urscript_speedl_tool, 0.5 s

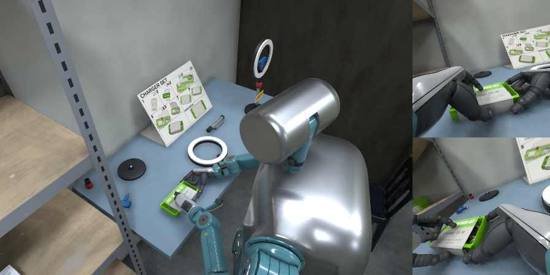R -88 1027 804, -53 39 -75, -82 0 58, 59, tips 16 -3 125, 16 99 126, 6 45 63. L -105 1003 736, -10 74 67, 85 42 -33, 34, tips 15 -12 124, 15 -79 125, 7 -43 74. Base. Camera 1037, -1 67 74, 100 1 0

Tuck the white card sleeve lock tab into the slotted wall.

speedl(in_tool([0.000, 0.000, 0.000, 0.00, 0.00, 0.00]), a=5) # right
rq_move(136) # right
set_thumb([0.000, 0.000, 0.000]) # right
set_index([0.000, 0.000, 0.000]) # right
set_middle([0.000, 0.000, 0.000]) # right
speedl(in_tool([-0.002, 0.002, 0.005, 0.15, 0.01, 0.11]), a=5) # left
rq_move(208) # left
set_thumb([-0.001, -0.007, 0.000]) # left
set_index([0.000, 0.000, 0.000]) # left
set_middle([0.000, 0.000, 0.000]) # left
set_base([0.000, 0.000, 0.000])
